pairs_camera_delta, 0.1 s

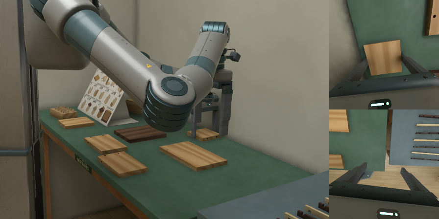R 131 44 1147, -3 97 24, 45 23 -86, 128. L 193 118 1939, -3 97 25, -82 12 -56, 119. Base. Camera 599, 3 -97 -25

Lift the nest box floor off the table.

R: position x=+0 y=-13 z=+6 rotation rx=+8.1 ry=+2.1 rz=+0.9 | L: position x=+1 y=-25 z=-7 rotation rx=+0.0 ry=+0.0 rz=+0.1 grip=-10 | base forward=+0 left=+0 turn_left=+0.0
